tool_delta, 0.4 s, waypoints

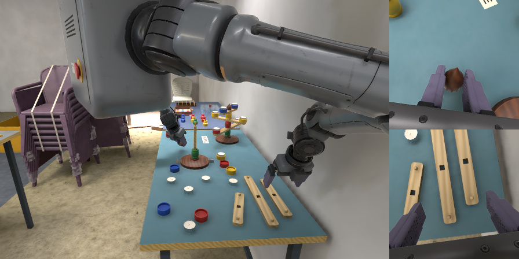R 288 395 631, -4 89 45, 100 0 8, 94. L -67 487 1182, 30 83 47, 84 0 -54, 29. Base. Camera 1336, 0 33 95, 100 -1 0

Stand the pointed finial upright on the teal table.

R500500500 L487488493493534507484 B500500500
